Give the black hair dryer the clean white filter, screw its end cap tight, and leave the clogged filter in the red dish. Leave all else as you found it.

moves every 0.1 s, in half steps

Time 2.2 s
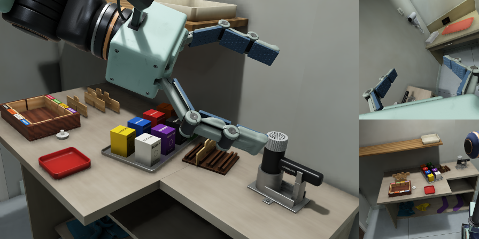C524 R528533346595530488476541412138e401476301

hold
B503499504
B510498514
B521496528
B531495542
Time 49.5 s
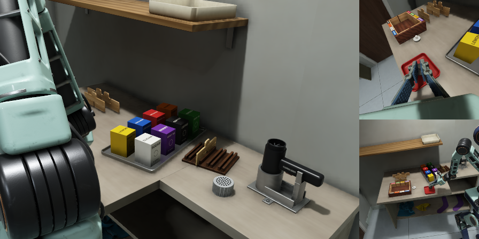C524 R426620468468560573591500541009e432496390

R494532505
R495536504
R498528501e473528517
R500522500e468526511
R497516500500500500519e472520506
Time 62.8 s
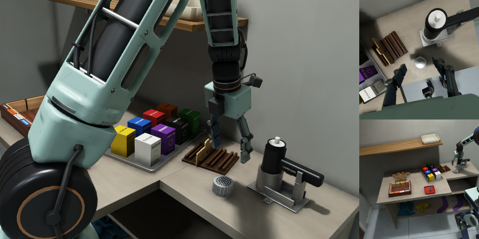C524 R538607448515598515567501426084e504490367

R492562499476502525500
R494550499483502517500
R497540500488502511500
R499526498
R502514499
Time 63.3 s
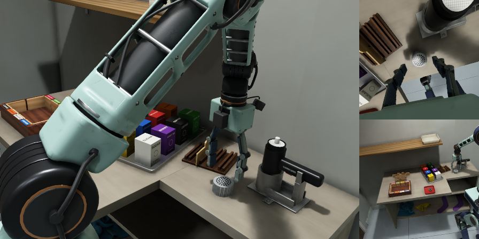C524 R536620447500600500566500425084e515502376

R502506499
hold
R500502500
hold
hold
R500510500
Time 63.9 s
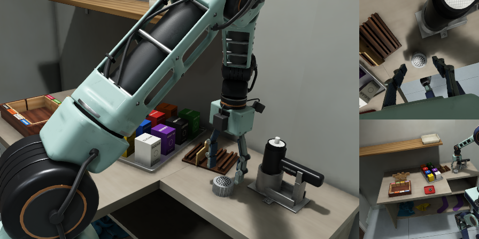C524 R536621447500600500566500425084e516502376

R500524500500500500487
R501536502
R501542502
R500536500
R500526500
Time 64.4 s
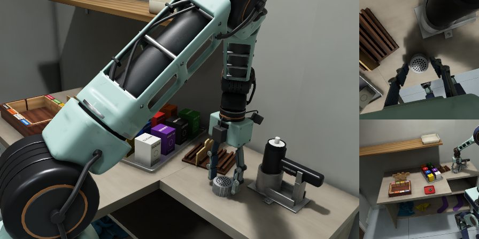C524 R537630447500600500566500425071e518507379

R500512500
R498504501
hold
R500500500500500500460
R500500500500500500460
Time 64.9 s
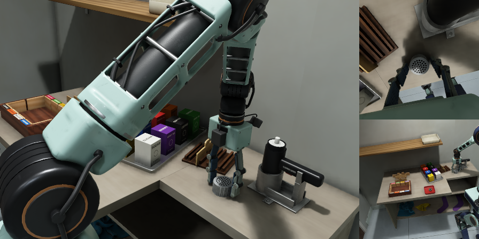C524 R536632447500600500566500425070e518507380

R500500500500500500460
R500500500500500500460
R500500500500500500490
R500500500500500500490
R500500500500500500490
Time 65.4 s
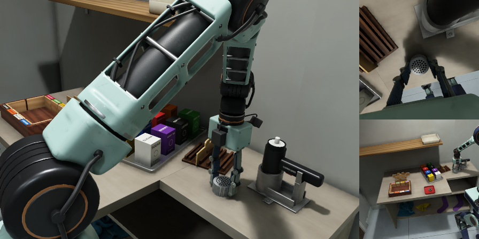C524 R536632447500600500566500425054e518507380

hold
hold
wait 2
R500480500
R500456500
R500428500502504499500
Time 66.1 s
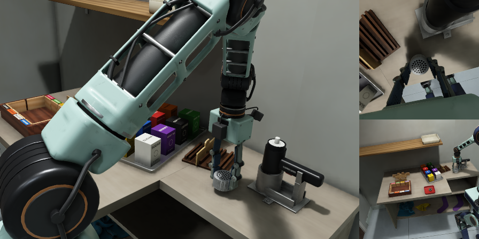C524 R536625447500600500565500424053e517505378

R502412499500508500500
R502398499501508502500
R506394501501508502500
R511392502500510503500
R521400505498510501500
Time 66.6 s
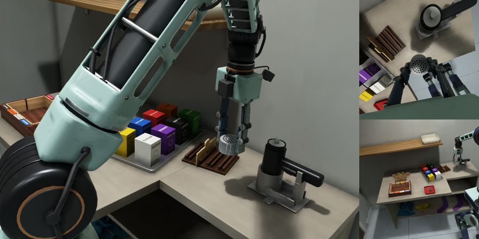C524 R538597447500600502559501419053e510495370

R540424508500508500500
R557448510501508502500
R556476509500506503500
R545494507500504500500
R528502507
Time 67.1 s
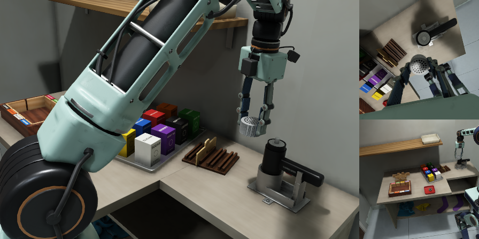C524 R551587450499600502554502416053e513497371

R515502504
R508500501
R504500499
hold
hold
hold
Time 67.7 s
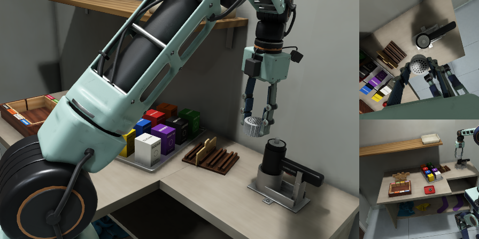C524 R552587450500600502554502416053e514498372

R519500499505500494500
R539502496513500488500
R556504491521502482500
R560510491523502478500
R544520495520500480500
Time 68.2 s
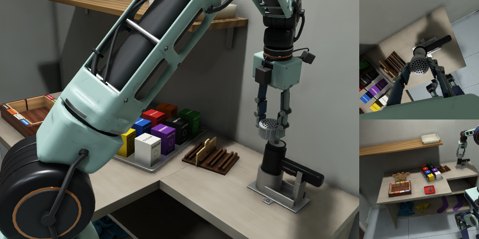C524 R563588448512598515554506416053e512494365

R522530499515500484500
R508528501508500491500
R502518503
R504508505500500500500
R507502510
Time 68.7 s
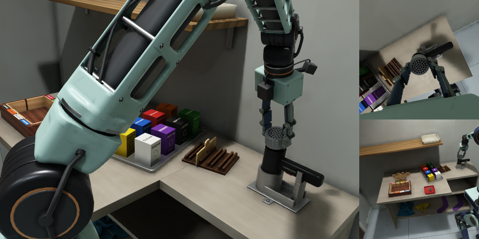C524 R567594449519596522555509417053e512493363

R510502510
R510502510498500501500
R509502508493500508500
R509502508485500513500
R509506508481500519500
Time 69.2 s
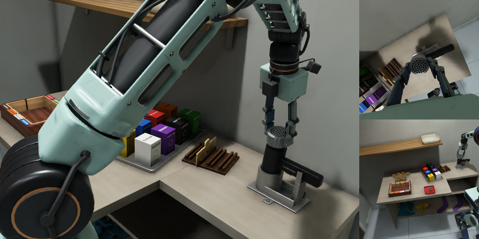C524 R569594451513598516554507416053e517499368

R509508508480500517500
R506508505482500516500
R504508505483500515500
R500506500
R495506496
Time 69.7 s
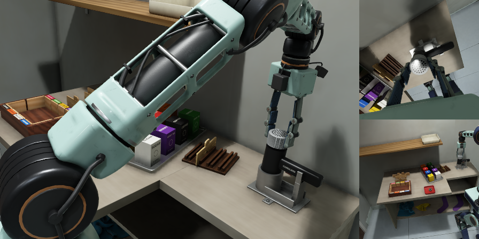C524 R570596452498600501554502416053e524512379

hold
hold
hold
hold
R500500500500528500500
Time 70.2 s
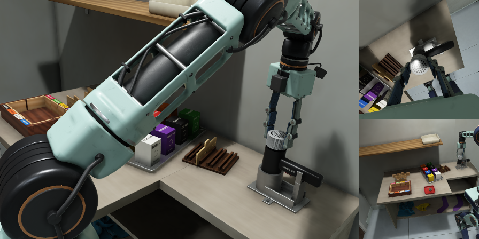C524 R569597452499600501554502416053e523511378

R500500500500560500500
R500500500499584498500
R500500500499600498500
R500500500500608500500
R501500502500608500500
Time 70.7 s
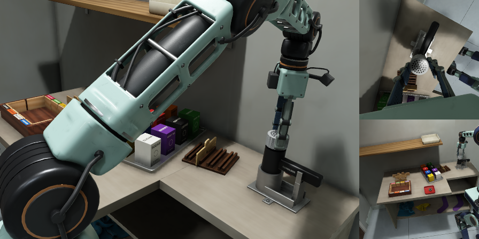C524 R569597451499600502477501403053e519509380

R501500502499608498500
R501500502499610498500
R500500500500610500500
R501500502500608500500
R501502502499608498500
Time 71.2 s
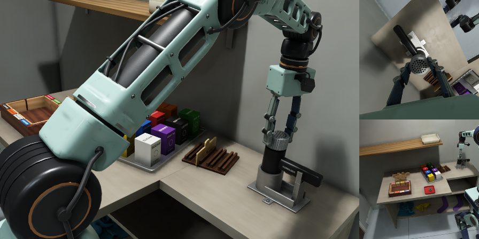C524 R569597452499600501405499469053e515507385

R501502502499610498500
R503502500500608497500
R503502500500608497500
R503502500499608498500
R503502500499608498500
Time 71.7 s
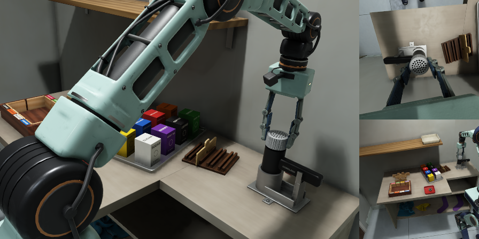C524 R569597452499600502425498566053e510507389

R503502500500608497500
R502502499500610497500
R503502498499610498500
R504502499499610498500
R504502499499610498500
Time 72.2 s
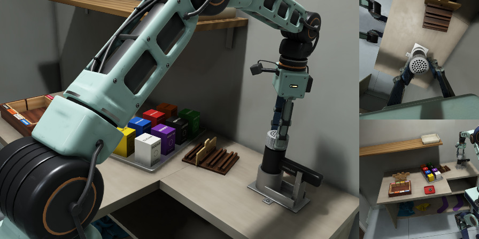C524 R569597452499600502518498598053e506507393

R502502499499608498500
R503502498499610498500
R502504499499608498500
R502504499499608498500e489504516
R502504499499608498500
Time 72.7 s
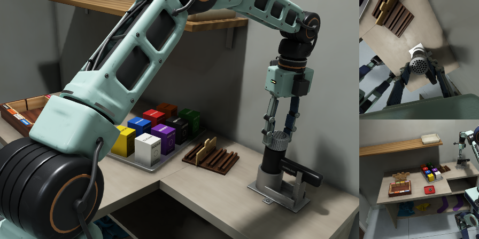C524 R569597452500600502594499535053e501507397

R502504499499608498500
R502504499499606498500
R502504499499584498500
R502504499500556500519
R502504499499528498500
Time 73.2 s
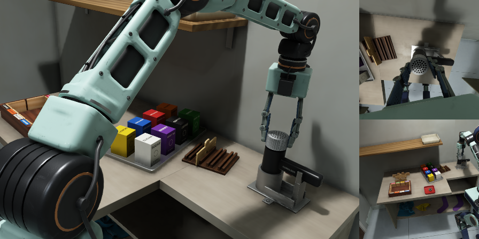C524 R569597452500600502589501455054e499509401

hold
hold
R500500500500500500500
R500500500
R500500500500496500500
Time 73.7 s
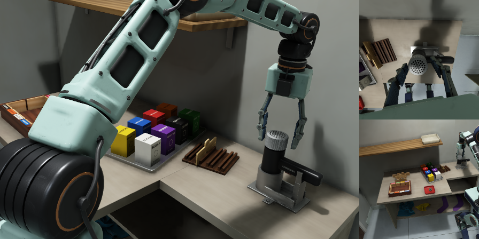C524 R569598452501600501587500451073e498509401

R498500501500470500500
R500500500500442500500
R500500500500418500500
R499500498499400498500
R500498500499392498500
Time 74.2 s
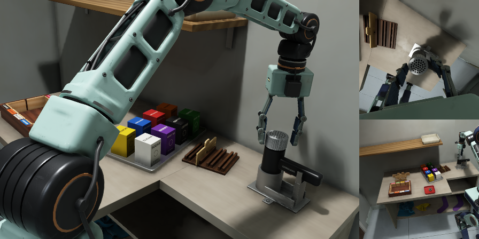C524 R569598452501600501600499508073e500508399

R500500500500390500500
R500500500500390500500
R500500500500392500500
R500500500500394500500
R500500500499392498500
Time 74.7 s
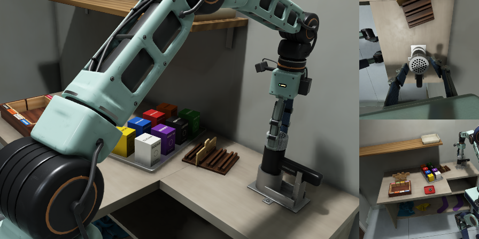C524 R569598452501600502545498589073e505507394

R500500500499390498500
R500500500500392500500
R502500499500390500500
R500500500500390500500
R498500501500392500500
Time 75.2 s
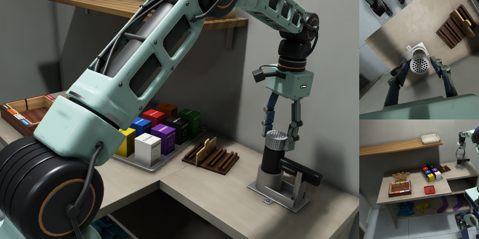C524 R569597452501600502445499584073e509506389

R500500500499392498500
R500500500499392498500
R500500500500392500500
R500500500500392500500
R500500500500390500500
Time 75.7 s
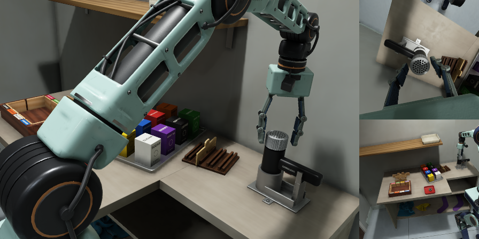C524 R569597452500600502400501497073e513507385

R500500500499392498500
R500500500499392498500
R500500500500392500500
R500500500500392500500
R500500500500390500500
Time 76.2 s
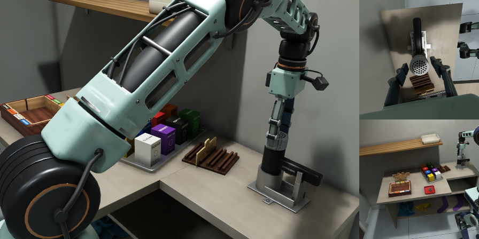C524 R569597452500600501451501413073e518508382

R498500501499392498500
R500500500499390498500
R500500500500394500500
R502500499500418500500
R500500500500444500500
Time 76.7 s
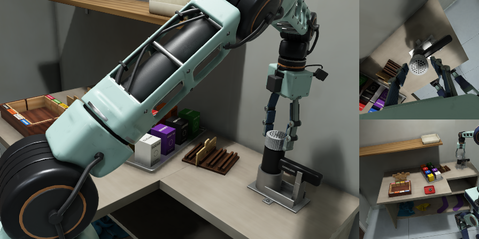C524 R569597452501600501543501410073e522510378

R498500501500470500500
hold
hold
hold
R498500501500500500492
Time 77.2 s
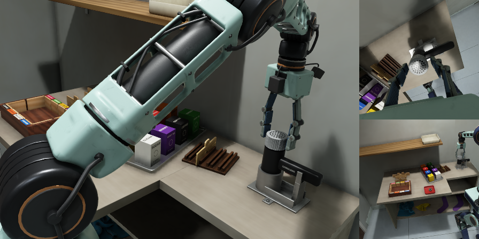C524 R569597452501600501554500416073e523510378

R498498501500500500460
R500498503500500500460
R500500503500502500460
R500502500500500500460
R500502500500500500490
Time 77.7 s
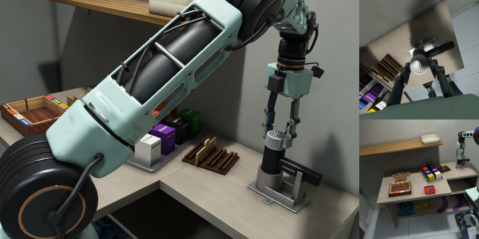C524 R569597452501600501554500416054e523510378

R500502500500500500490
R500502500500504500490
R500502500500528500500
R500502500500558500500
R500502500500584500500
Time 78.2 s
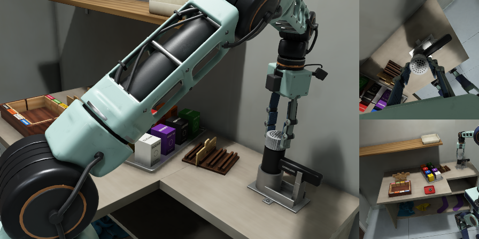C524 R569597452501600501527500404054e521510379

R500502500501600502500
R500502500501606502500
R500502500500610500500
R500502503500610500500
R500502503502608499500
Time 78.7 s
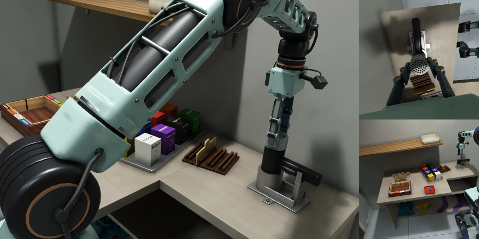C524 R569597452500600500433500426054e517508383

R500502500502610499500
R501502502502610499500
R501502502502610499500
R501502502502610499500
R501502502500608497500
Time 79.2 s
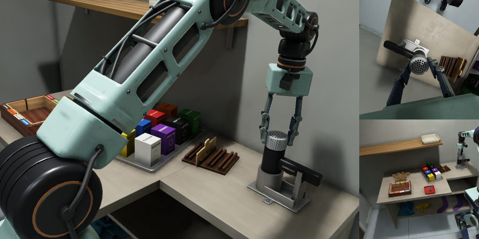C524 R568597452500600500402500521054e513507387

R503502500500610497500
R503502500500606497500
R503502500500608497500
R503502500500610497500
R503502500500608497500
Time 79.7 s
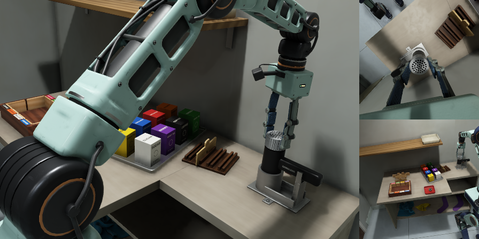C524 R568597452499600501466499594054e508507391

R503502500498610497500
R503502500498610497500
R503502498499606498500
R503502498499608498500
R502502499499612498500
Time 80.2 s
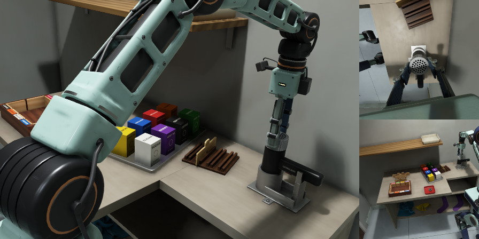C524 R568597452500600502564499577054e504507395

R502502499497608500500
R502502499497606500500
R502504499497610500500
R502504499497610500500
R500504500497604500500
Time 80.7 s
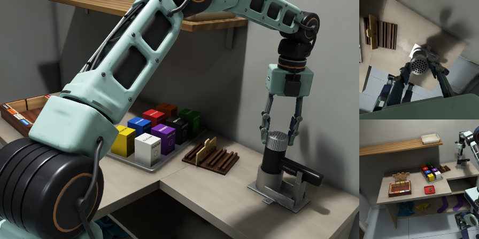C524 R569597452500600501599500485054e500509400

R500504500499582498500
R499504498500556500519
R500502500500530500500
hold
hold
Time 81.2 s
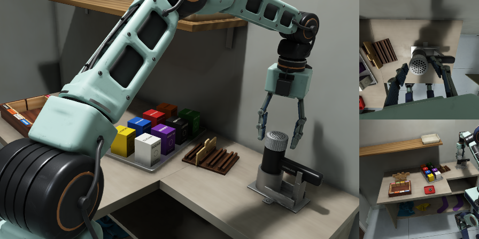C524 R569598452501600501587500451073e498510402

R500500500500494500500
R500502500500470500500
R500500500500442500500
R500500500498418501500
R500500500500400500500
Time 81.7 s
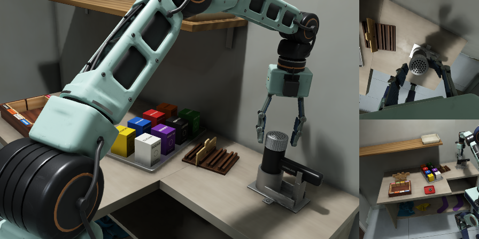C524 R569598452500600501600500498073e499510401

R500500500500392500500
R499498498500390500500
R500500500500392500500
R500500500500390500500
R500500500500392500500
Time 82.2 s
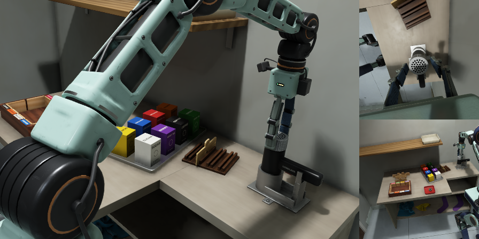C524 R569598452500600501553499585073e503508396

R500500500500392500500
R500500500500392500500
R500500500500392500500
R500500500500390500500
R500500500500392500500
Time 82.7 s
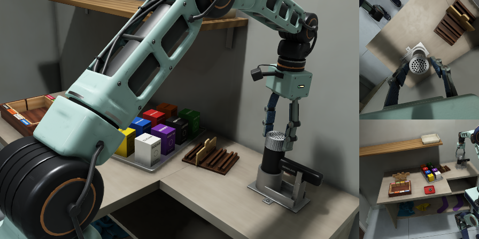C524 R569598452501600501455500589073e508507391

R500500500500392500500
R500500500500392500500
R500500500500392500500
R500500500500392500500
R500500500498390501500
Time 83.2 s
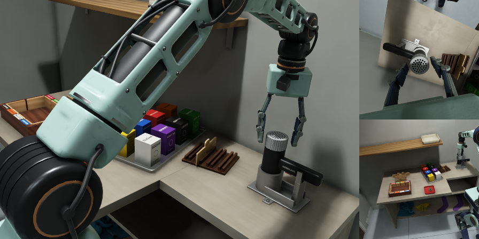C524 R569598452501600501400500507073e512507387

R500500500499392498500
R498500501500392500500
R497498500500392500500
R500500500500390500500
R500500500500394500500
